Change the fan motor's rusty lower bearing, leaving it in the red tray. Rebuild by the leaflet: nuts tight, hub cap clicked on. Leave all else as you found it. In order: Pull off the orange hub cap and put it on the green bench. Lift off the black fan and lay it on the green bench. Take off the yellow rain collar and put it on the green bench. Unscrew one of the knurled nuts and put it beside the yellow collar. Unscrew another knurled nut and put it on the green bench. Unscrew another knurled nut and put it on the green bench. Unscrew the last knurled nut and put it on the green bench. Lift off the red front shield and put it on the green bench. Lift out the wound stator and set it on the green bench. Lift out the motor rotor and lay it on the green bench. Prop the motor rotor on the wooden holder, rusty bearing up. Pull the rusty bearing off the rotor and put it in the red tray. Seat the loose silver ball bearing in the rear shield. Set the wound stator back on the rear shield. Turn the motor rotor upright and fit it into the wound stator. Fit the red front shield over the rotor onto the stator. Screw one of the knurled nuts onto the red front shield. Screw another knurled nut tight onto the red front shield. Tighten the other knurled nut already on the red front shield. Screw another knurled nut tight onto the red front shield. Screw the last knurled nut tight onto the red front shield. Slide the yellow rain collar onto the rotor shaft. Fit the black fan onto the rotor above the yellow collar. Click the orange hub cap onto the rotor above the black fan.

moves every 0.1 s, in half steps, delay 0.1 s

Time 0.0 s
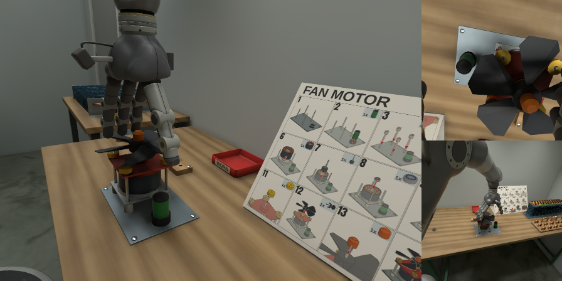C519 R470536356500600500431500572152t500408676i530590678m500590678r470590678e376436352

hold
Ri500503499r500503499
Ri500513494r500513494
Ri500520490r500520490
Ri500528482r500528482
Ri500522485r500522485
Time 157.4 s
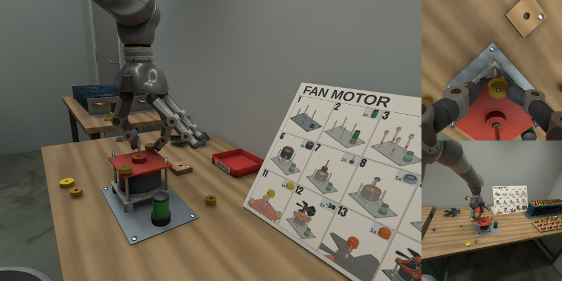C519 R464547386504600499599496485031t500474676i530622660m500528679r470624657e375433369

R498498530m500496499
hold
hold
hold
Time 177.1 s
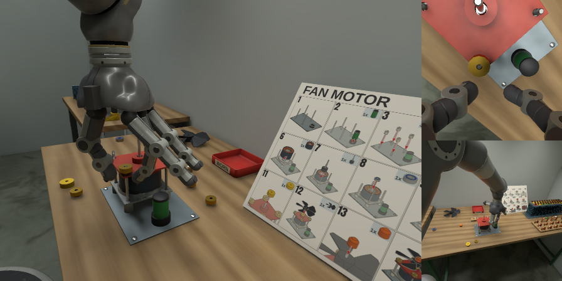C519 R461547345504600500599496485028t500473676i530622660m500525678r470625657e369431356

R503498550
R516502559t500499500
R511502569
R532502536
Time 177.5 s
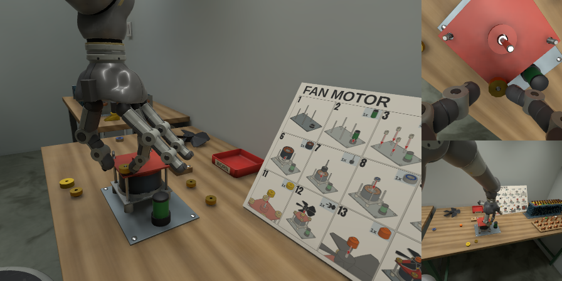C519 R460547357505600499599495485031t500473676i530622660m500527679r470625657e370431361

R559504488e547530481
R535504458
R495500448
R485498429t500502500
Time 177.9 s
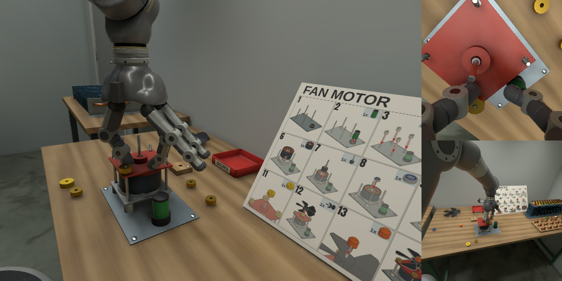C519 R467547356503600500599497485032t500470676i530622659m500525678r470625657e375434357

R493500418t500506499
R471500460t500510498
R439496514t500505499
R461494543t500501500
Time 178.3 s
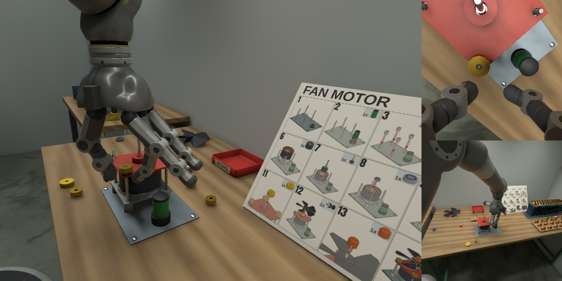C519 R461547345504600500599496485028t500473676i530622659m500525678r470625657e369431356

R505500548
R518504559
R511502569
R530500536
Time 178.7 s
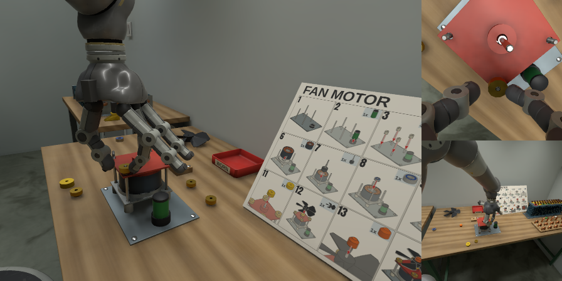C519 R460547357504600499599495485030t500474676i530622659m500527679r470625657e370431360

R559502488
R537504459
R495500450
R485498429
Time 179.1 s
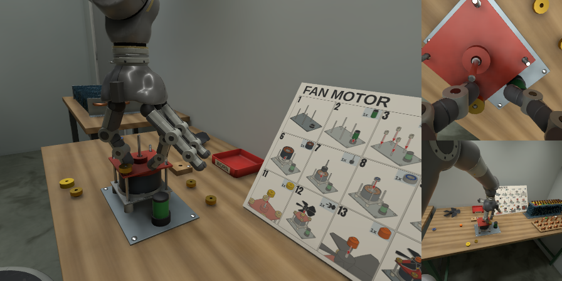C519 R466547355503600500599497485033t500469677i530622659m500525678r470625657e375434358

R493502418t500505498e488500469
R471502460t500510497
R439498512t500505499
R461494543t500501500
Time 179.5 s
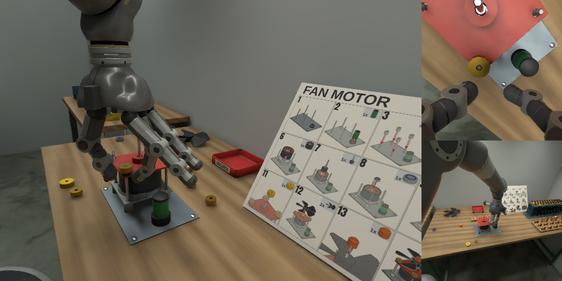C519 R461547345504600500599496485028t500473675i530622659m500525678r470625657e369431355

R503498548
R518502559
R505502572
R495500550m500495499
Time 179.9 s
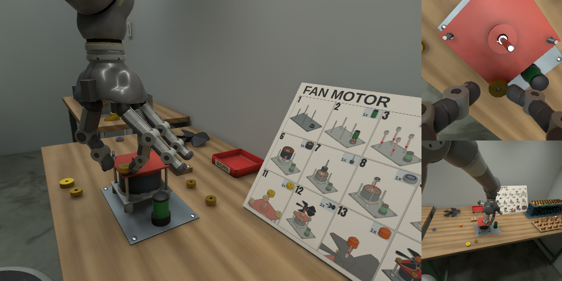C519 R460547359504600499599495485029t500474676i530622659m500526678r470625657e370430360

Rm500498500
R502502498
hold
R506500498
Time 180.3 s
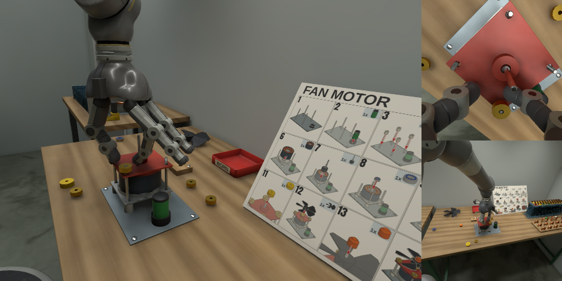C519 R460547361504600499599496485027t500474676i530622659m500524678r470625657e370430360

R537500486
R560502474
R536502462
R493500452
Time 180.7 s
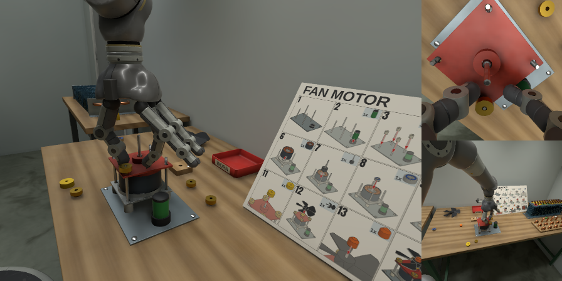C519 R468547357504600500599496485028t500473676i530622659m500524678r470625657e376435358

R483498427
R493500418t500506499
R472500462t500509498
R439498516
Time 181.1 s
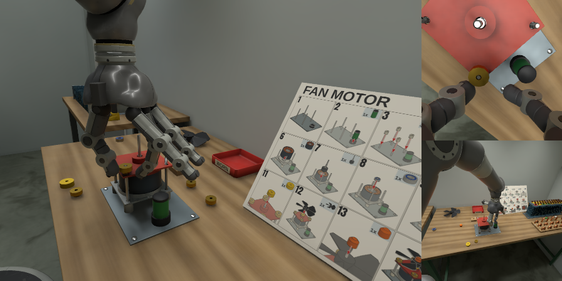C519 R463548345504600500599496485028t500473676i530622659m500524678r470625657e372433355

R461494541t500501500
R503500548e503500508
R518504559
R511502571
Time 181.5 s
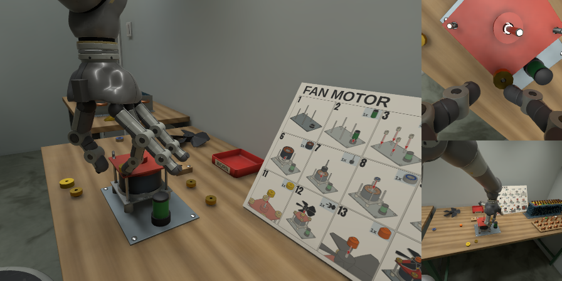C519 R460547354505600499599495485032t500474676i530622659m500528679r470625657e369431358

R533500540
R559502488
R535504456
R495500450502500500500
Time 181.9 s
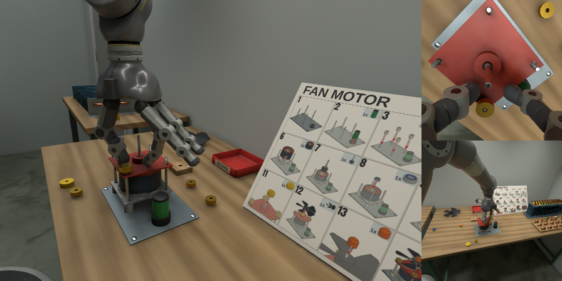C519 R468547357503600500599497485029t500472676i530622659m500525678r470625657e376435358

R485498429
R493500418
R471500458t500510498
R441498514t500505499
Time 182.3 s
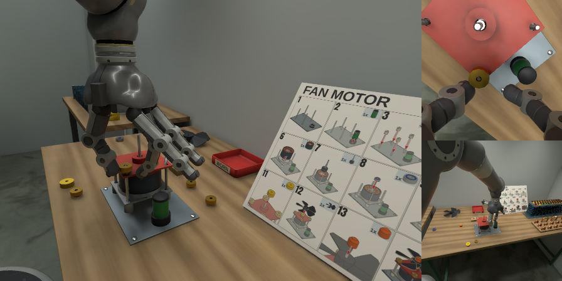C519 R463548344504600500599496485029t500472676i530622659m500524678r470625657e372433354

R461494543t500501500
R503498548
R516504559
R511504569
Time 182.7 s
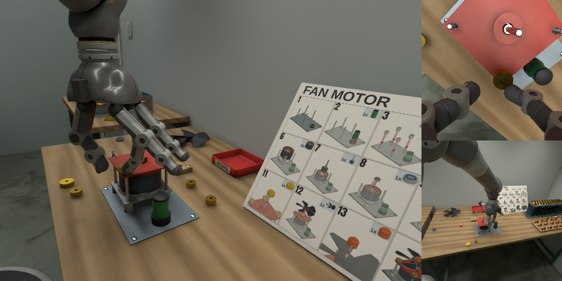C519 R460547355505600500599495485032t500474676i530622659m500529679r470625657e370431359

R532500536
R559500488
R535504458e524520474
R495500450
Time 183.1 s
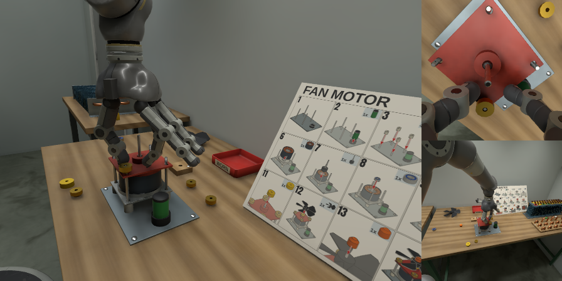C519 R468547357504600500599496485029t500473677i530622659m500525678r470625657e376435357

R485498429t500501499
R493500418t500506498
R471500460t500510497
R441498514t500505499
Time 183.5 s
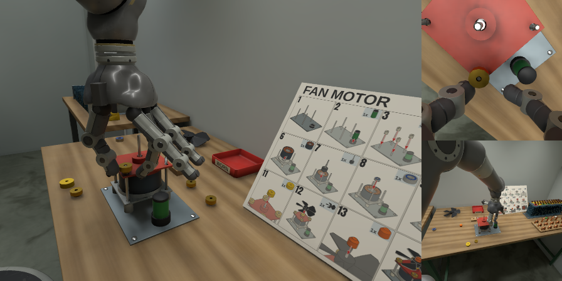C519 R465547344504600500599496485030t500471676i530622659m500524678r470625657e372433354

R461496543t500501500
R503500548
R516504559
R511502571
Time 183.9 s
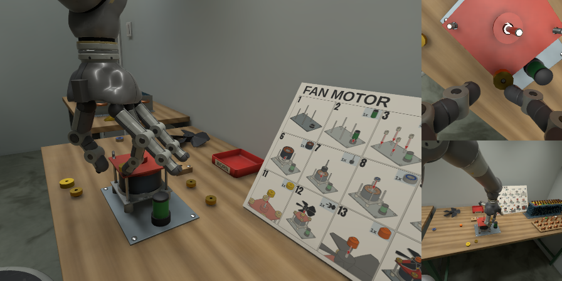C519 R460547354505600500599495484032t500474676i530622659m500529679r470625657e370431358

R533500538
R559500488m500498499
R537504457
R495500450
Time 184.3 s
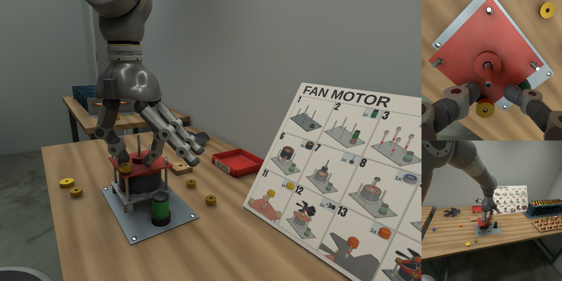C519 R468547357503600500599497485029t500472676i530622659m500524678r470625657e376435358

R483498429
R491500416t500505499e488500469
R471500460t500509498
R441500514t500504499
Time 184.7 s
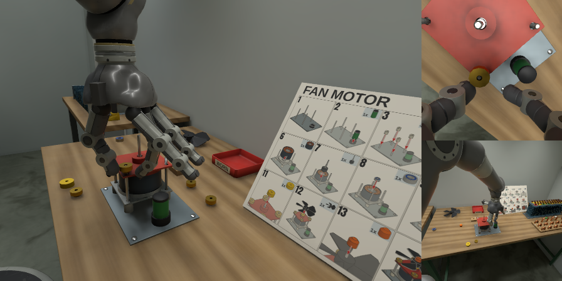C519 R464547344504600500599496484029t500472676i530622659m500524678r470625657e372433353

R463496543t500501500
R505498550
R516502559
R508502568
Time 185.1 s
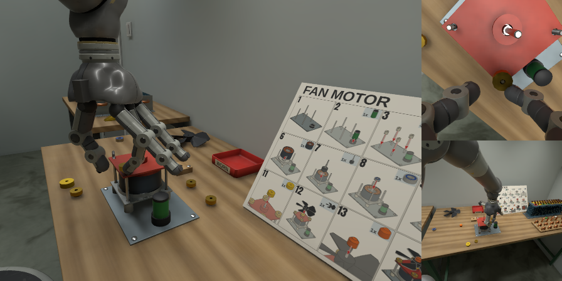C519 R460547353505600500599495485031t500473676i530622659m500527678r470625657e369431358

R532500532
R559502486
R537504459
R495500450
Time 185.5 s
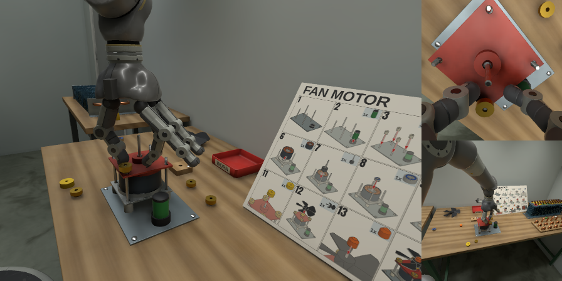C519 R468547357504600500599496485028t500473676i530622659m500525678r470625657e376435358

R483496429
R495500416
R491506456500508498500t500509498
R474508508500518500500t500504499
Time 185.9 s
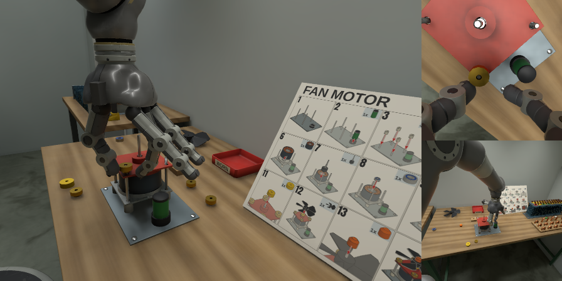C519 R465548344504600500598496482029t500472676i530622659m500524678r470625657e374434354

R483502539498522500500t500501499
R499500546498522500500
R504500530
R501500510500504500500
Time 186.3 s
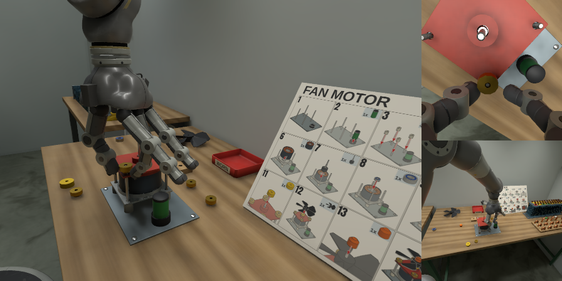C519 R463548352504600498595496468028t500473676i530622659m500524678r470625657e373432358

R500500500
hold
Rt500499500i500503497m500496500
hold
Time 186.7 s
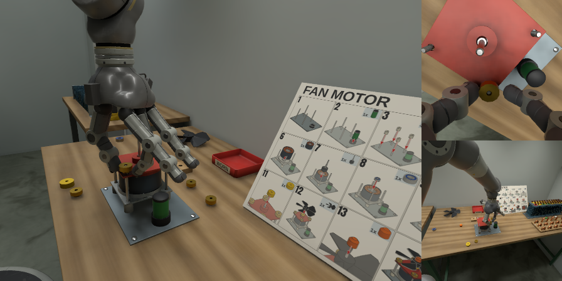C519 R463548352504600499595496468028t500473675i530622659m500524678r470625657e373433358

Rm500496500
Ri500503497m500496500
Rm500496500
Rm500496500
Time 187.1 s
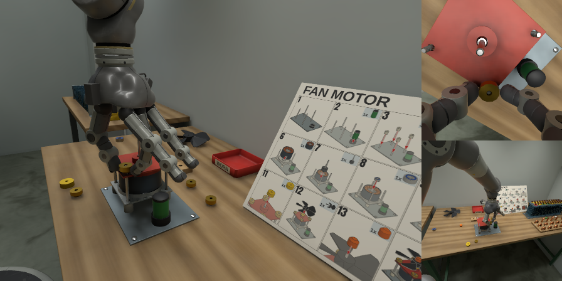C519 R463548352504600499595496468023t500472676i530621660m500519678r470625657e373433358

Rm500496500
Rm500495500
Rt500504499m500493497r500499501
Rt500516495i500501499m500477489r500496504
Rt500526489i500497502m500463478r500493506
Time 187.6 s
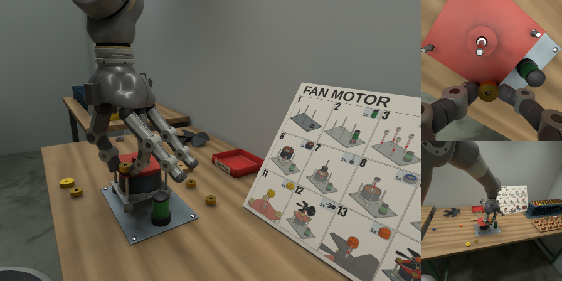C519 R463548352504600499595496468020t500473675i530621661m500515678r470625657e373433358

Rt500529487i500494505m500460475r500492507
Ri500493505m500459476r500492506
Rt500528488i500495503r500492506
Ri500496503r500492506
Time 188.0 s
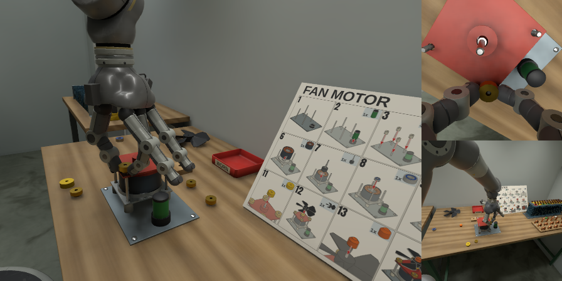C519 R463548352504600499595496468016t500475675i530611668m500514677r470614666e373433358

Ri500493504r500492505
hold
R500498502500498500500i500496502e497500492
R500498502500484500500i500495502r500495503
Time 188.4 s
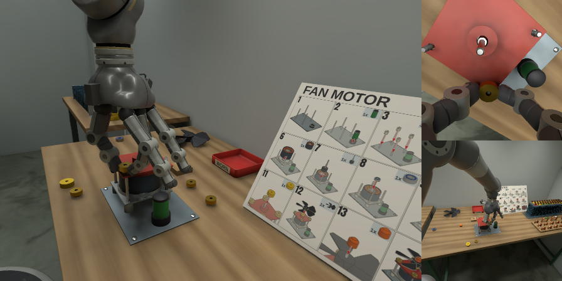C519 R463548352504600498595496468016t500475675i530604672m500514677r470606671e373433358

R500496500502472500500i500494503r500493504
R500496500500466500500
R500496500500464498500i500494503
R500496500500464500500
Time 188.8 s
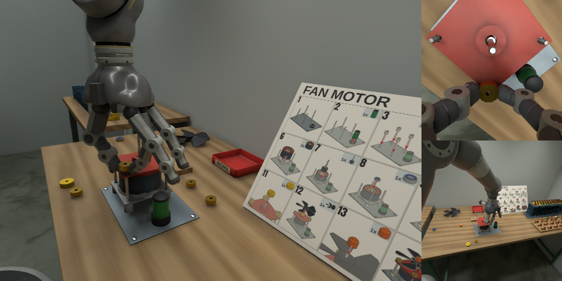C519 R463547352504600499599496490016t500475675i530599674m500515677r470600674e372433356

R500496498500468500500
R500498500500480500500
hold
hold
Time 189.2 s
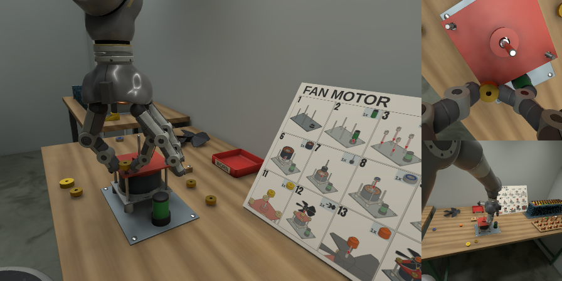C519 R463547352504600500599496510016t500475675i530596676m500515677r470599675e372433355

hold
R500484500
R498472496500502500500
R492486476500512500500
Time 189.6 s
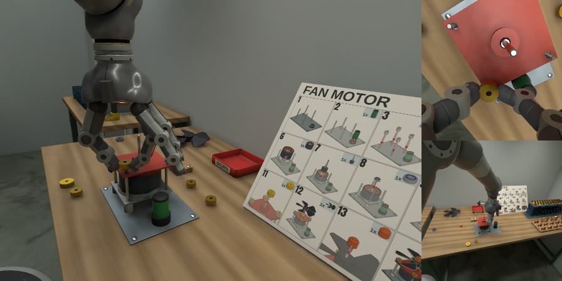C519 R463545352504600500599496509016t500475675i530596676m500515677r470599675e371432355

R487512453500524500500
R484536439500538500500
R482554437500546500500
R482564439500548500500
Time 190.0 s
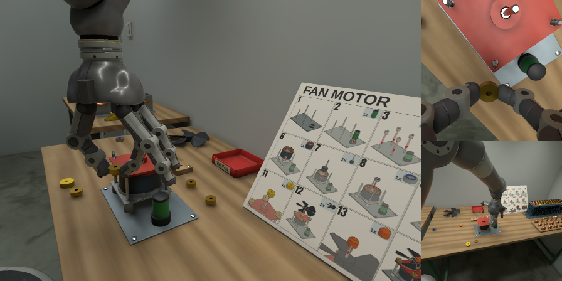C519 R460549342504600499599496487016t500475675i530596676m500515677r470599675e371433353

R482568441500548500500
R487562453500540500500e521518477
R490556469500526500500
R495546484500514498500
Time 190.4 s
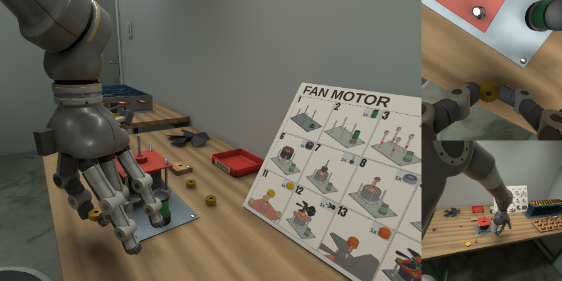C519 R456563330503600499589496455016t500475675i530596676m500515677r470599675e376437348

R498534498
R500518502
Rt500521492i500499500m500468483r500499500
Rt500507498m500488496
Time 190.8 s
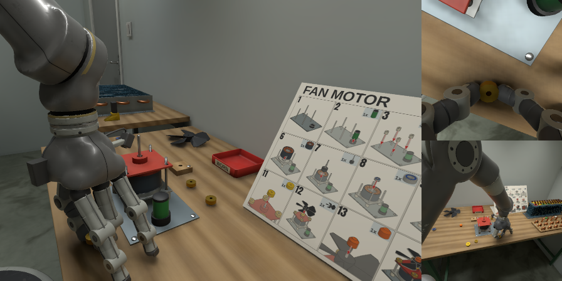C519 R456570329504600498587496452016t500475675i530596676m500515677r470599675e378439347

Rt500499500i500501500m500501500r500501500
Rt500498500i500501500m500502500r500501500
Rt500497500m500503500
Rt500496500m500503500
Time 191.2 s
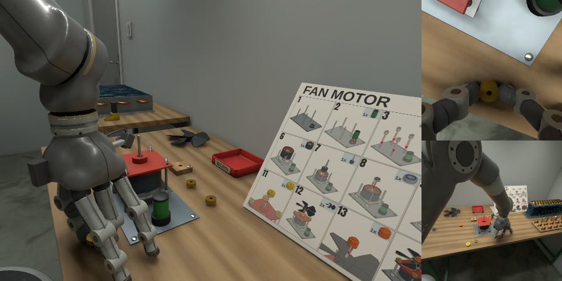C519 R456570329504600498588495452021t500473675i530596676m500518678r470600675e378439347

Rt500494500i500514492m500509499r500512493
Rt500496501i500520488m500508500r500518488
Rt500499500i500522486r500518488
Rt500502501i500516489r500514489
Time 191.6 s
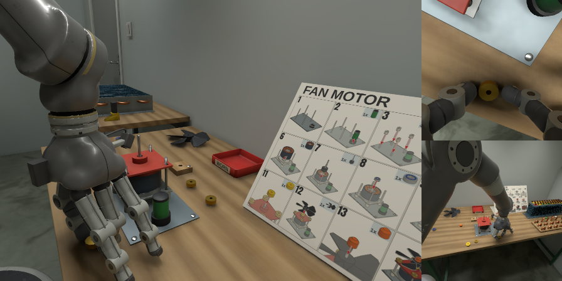C519 R456570329504600498588495452033t500469675i530610668m500525678r470612667e378439347

Ri500510492r500509492
Ri500506495r500505495
hold
Ri500502498r500505496
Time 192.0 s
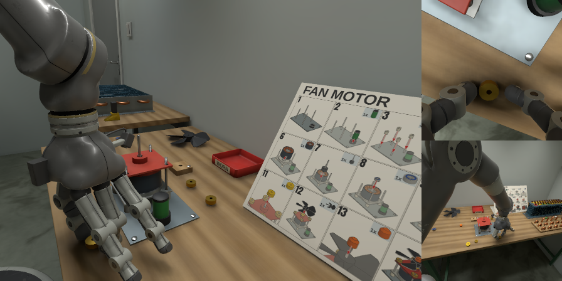C519 R456569329504600498588496452033t500470676i530624658m500526678r470619662e378439347

hold
R500498500
R500484500i500503497r500504496
R500470500
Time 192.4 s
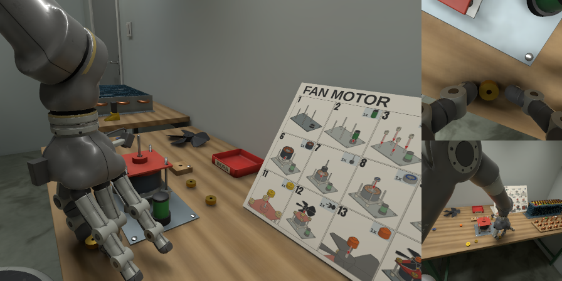C519 R456568329504600498588496452033t500470676i530621660m500526678r470622659e377438348

R500476500
Rr500504496
hold
hold
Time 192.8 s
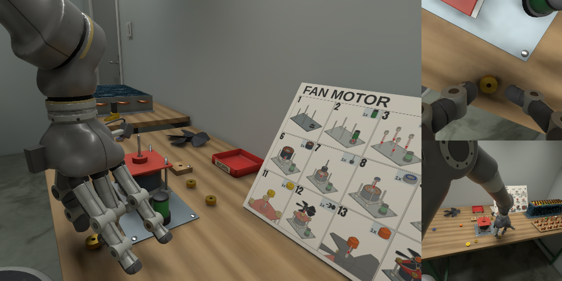C519 R456565329504600498588496452032t500471676i530622659m500526678r470621660e376437348

Rm500501500
Rt500491503m500510503
Rt500470507m500530506
Rt500450504m500550503
Rt500446497m500553497
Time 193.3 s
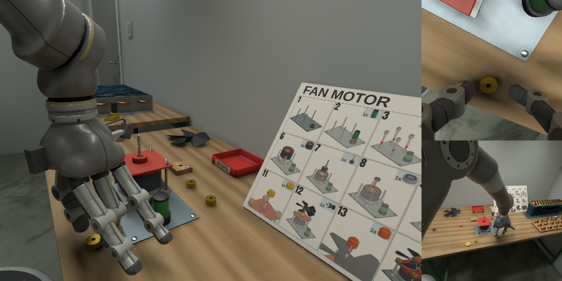C519 R456565329504600498588496452065t500456681i530622659m500544683r470621660e376437348

Rm500537494
Rt500477493
Rt500490496
Rt500495498
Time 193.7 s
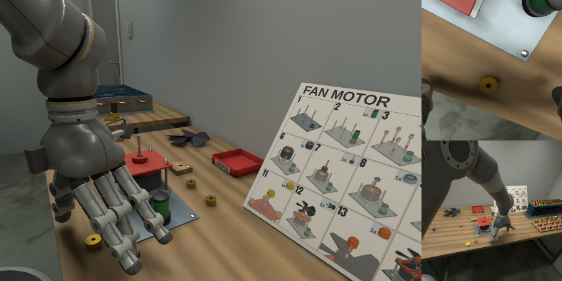C519 R456565329504600498588496452152t500410677i530622659m500589678r470621660e376437348

R500494502t500502499i500503497m500496500r500503497
R503472512t500511500m500488500
R506446526t500511500
R509428546t500511499i500503497m500490499
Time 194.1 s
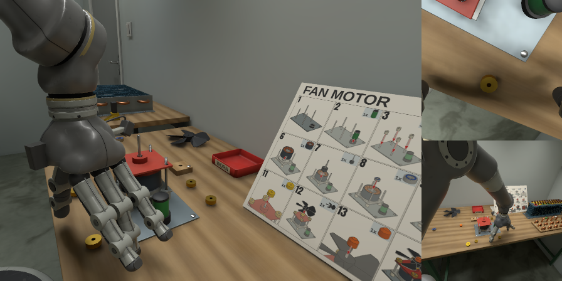C519 R457561331504600498588495452143t500415677i530622660m500581679r470621661e374435351

R512426557500494502500t500508499m500490499
R510442553500470502500t500507500m500489500
R508462538500444502500t500506500m500488500
R506472528500432500500t500507500m500487500
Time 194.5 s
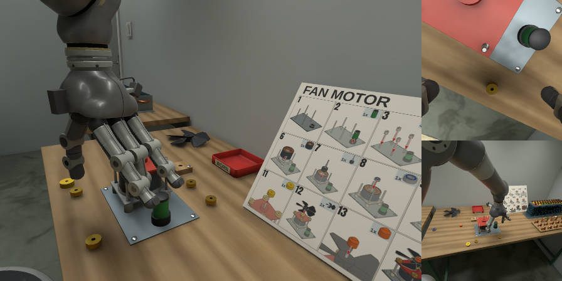C519 R459546343504600499596496473118t500426676i530621660m500567678r470620661e370431355

R506476526500430500500t500507500m500488500e489498489
R504478526500428500500t500508499m500488500
R506480524500428502500t500508499m500488500
R505482522500430502500t500509500m500488496
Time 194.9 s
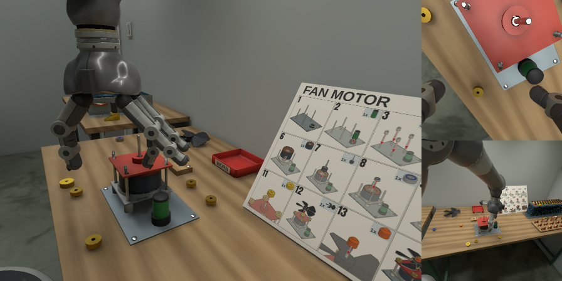C519 R460541348504600501598496522098t500433676i530621660m500554678r470620661e368431354

R505482522502430500500t500509500m500488491
R505482522502428500500t500510500m500487484
R505484522500428500500t500510500m500488486
R506486524500430500500t500510500m500489491
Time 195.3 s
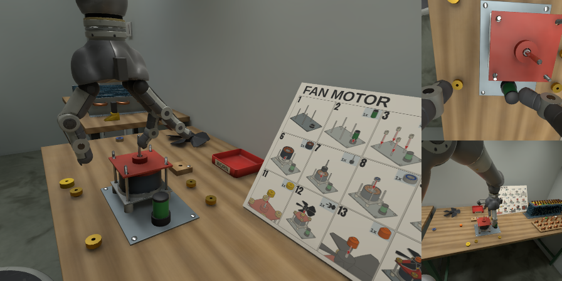C519 R461537353503600503571496570071t500443676i530621660m500537666r470620661e368431352

R504484524500430500500t500511494m500497497e505506488
R506484524500430500500t500512489m500496499e505506486
R506486524500430500500t500512485e507506489
R506488528498428500500t500513486e510508493
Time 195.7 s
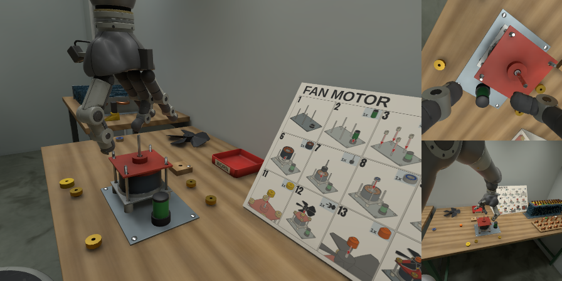C519 R462534358501600504524496597050t500457669i530621660m500530660r470620661e369432350

R506488530498428500500t500510491
R508492532500430500500t500503501i500503497m500496498
R508500532500432500500t500502504i500501499m500487495r500501499
R506514528500436500500t500497501i500504496m500501500r500504496
